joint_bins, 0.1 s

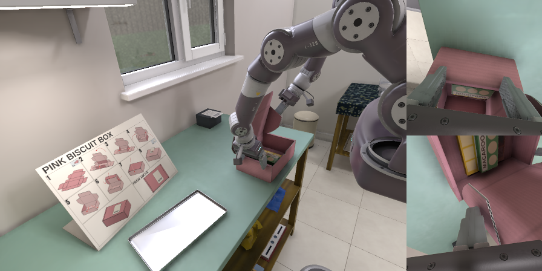R joints 24 25 50 87 89 31 -102, 477 -253 178, 45 36 -82, 1 91 41, 0. L joints -13 42 55 59 55 31 -128, 450 4 87, -1 -43 -90, 100 -1 0, 86. Torso joints 833. Base. Camera 115 655 600, 59 -66 -47, -77 -63 -8

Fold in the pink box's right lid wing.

118 124 137 123 145 126 121 0 128 128 128 128 128 128 128 235 128 128 128 128
